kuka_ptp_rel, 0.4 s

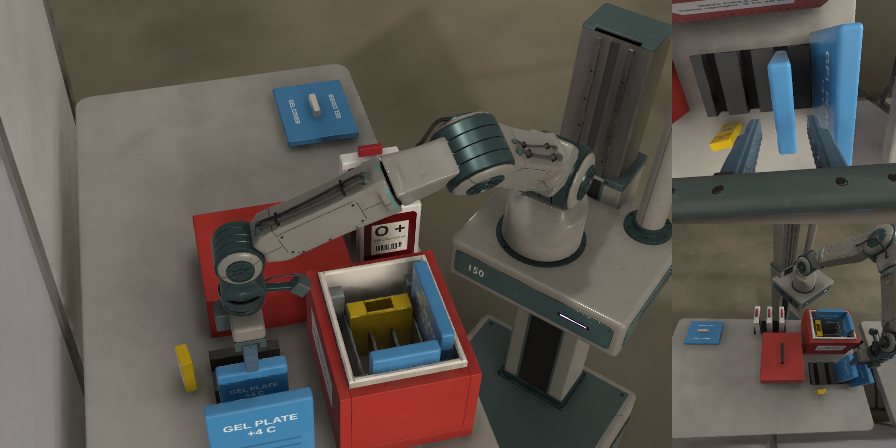R joints -3 48 -42 78 33 66 -2, 622 -219 235, 1 0 -100, 65 76 1, 44. Torso joints 526. Base. Camera 1238 435 1391, -56 -44 -70, -61 79 -1

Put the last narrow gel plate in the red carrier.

PTP_REL {A1 0.54, A2 1.97, A3 1.77, A4 2.13, A5 1.14, A6 -4.13, A7 -1.42}
